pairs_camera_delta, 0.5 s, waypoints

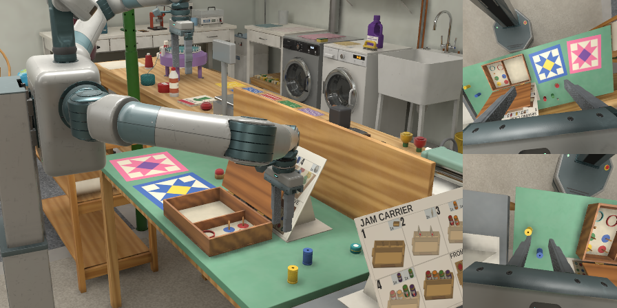R 144 199 1649, 0 94 34, -48 -30 82, 46. L -177 -313 2070, 0 94 33, -40 -31 87, 128. Base. Camera 913, 0 -94 -34

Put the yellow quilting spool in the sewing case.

R: position x=+31 y=+101 z=+0 rotation rx=-0.1 ry=-1.1 rz=-0.8 | L: position x=+0 y=+0 z=+0
